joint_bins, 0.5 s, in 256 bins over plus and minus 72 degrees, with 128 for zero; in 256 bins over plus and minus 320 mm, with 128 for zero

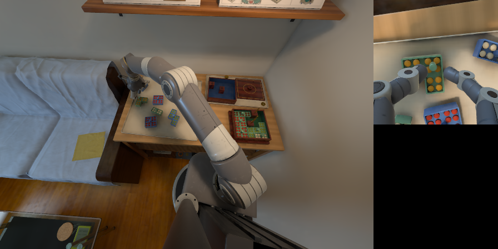R joints -48 62 15 53 -25 61 42, 503 664 81, 5 25 -97, 100 -2 5, 23, tips 0 -25 176, 30 124 157, 0 22 178, -30 124 157. Torso joints 699. Base. Camera 1 173 788, 44 11 -89, 24 -97 0

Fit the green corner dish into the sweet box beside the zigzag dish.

128 129 128 127 128 128 128 39 128 128 128 128 128 128 128 128 128 128 128 128 128 128 128 128
